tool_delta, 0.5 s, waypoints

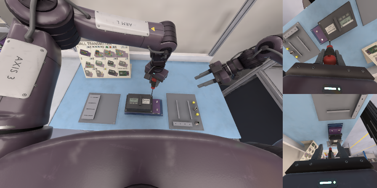R 323 430 324, -67 75 0, -1 -1 -100, 48. L 73 455 333, 0 100 0, -78 0 62, 33. Base. Head 0 60. Camera 693, 0 87 49, 100 0 0

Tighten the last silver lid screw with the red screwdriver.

R500500500 L502499515500499549467 B500500500
